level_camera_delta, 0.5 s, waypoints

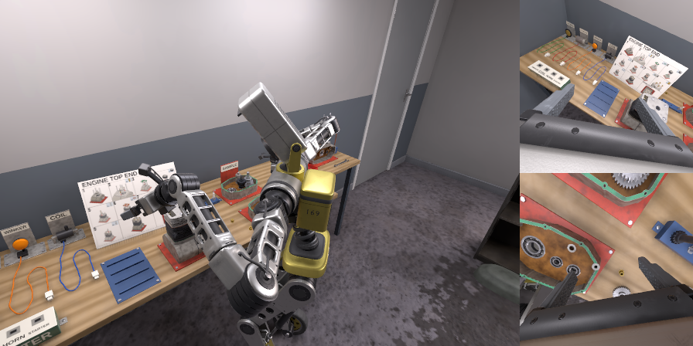R 110 771 1361, -1 100 0, 9 0 100, 110. L -321 471 661, -72 58 40, 48 -1 88, 110. Base. Camera 893, 2 47 88, 100 -4 0

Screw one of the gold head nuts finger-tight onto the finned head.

R511507507500501499500 L500500500 B500500500
